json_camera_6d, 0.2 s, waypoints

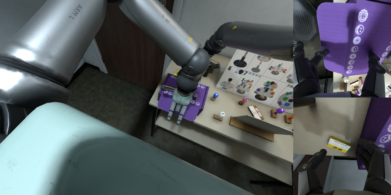R 244 -153 757, -22 35 91, -35 84 -41, 84, tips 0 -51 145, 23 50 147, 0 50 146, -23 50 146. L 163 26 650, 12 38 92, 41 -86 30, 107, tips 0 82 142, 23 -96 134, 0 -43 147, -23 -96 134. Base. Head 25 60. Camera 665, 0 -50 -87
{"right": {"position": [0.244, -0.153, 0.757], "rotation": [0.909, 0.413, 0.064, -0.354, 0.843, -0.406], "gripper": 0.084, "thumb": [0.000, -0.051, 0.145], "index": [0.023, 0.050, 0.147], "middle": [0.000, 0.050, 0.146], "ring": [-0.023, 0.050, 0.146]}, "left": {"position": [0.163, 0.026, 0.650], "rotation": [-0.905, -0.339, 0.255, 0.408, -0.861, 0.303], "gripper": 0.107, "thumb": [0.000, 0.082, 0.142], "index": [0.023, -0.096, 0.134], "middle": [0.000, -0.043, 0.147], "ring": [-0.023, -0.096, 0.134]}, "base": [0.000, 0.000, 0.000], "head": [0.437, 1.044]}

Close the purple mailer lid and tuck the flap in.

{"right": {"position": [0.244, -0.153, 0.757], "rotation": [0.908, 0.414, 0.062, -0.356, 0.842, -0.405], "gripper": 0.084, "thumb": [0.000, -0.051, 0.145], "index": [0.023, 0.050, 0.147], "middle": [0.000, 0.050, 0.146], "ring": [-0.023, 0.050, 0.146]}, "left": {"position": [0.165, 0.026, 0.656], "rotation": [-0.904, -0.343, 0.255, 0.400, -0.889, 0.223], "gripper": 0.090, "thumb": [0.000, 0.078, 0.144], "index": [0.023, -0.096, 0.134], "middle": [0.000, -0.039, 0.148], "ring": [-0.023, -0.096, 0.134]}, "base": [0.000, 0.000, 0.000], "head": [0.437, 1.044]}
